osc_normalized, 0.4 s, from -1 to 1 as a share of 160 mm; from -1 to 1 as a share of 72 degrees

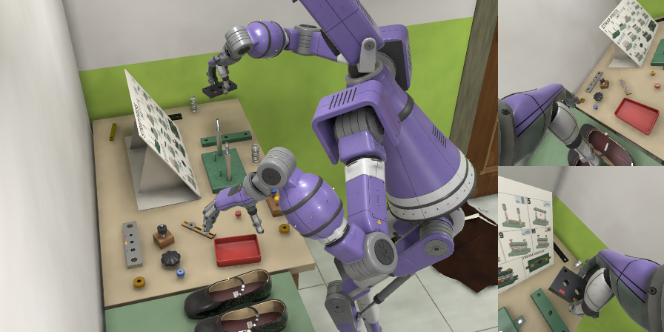R 568 -207 215, 0 -1 -100, 78 -62 1, 47, tips 15 15 124, 24 77 125, 6 77 125, -10 42 56. L 312 440 228, 0 0 -100, -100 0 0, 96, tips 15 12 123, 21 -106 124, 4 -106 125, -13 -107 122. Base. Camera -36 1410 1155, 24 -77 -59, -96 -28 -3

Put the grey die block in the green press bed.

[-0.139, 0.427, 0.283, 0.003, 0.002, 0.226, 0.33, 0.000, 0.000, 0.000, 0.000, 0.000, 0.000, 0.000, 0.000, 0.000, 0.000, 0.000, 0.000, 0.000, 0.000, 0.000, 0.000, 0.000, 0.000, -1.00, 0.000, 0.000, 0.000, 0.000, 0.000, 0.000, 0.000, 0.000, 0.000, 0.000, 0.000, 0.000, 0.000, 0.000, 0.000]
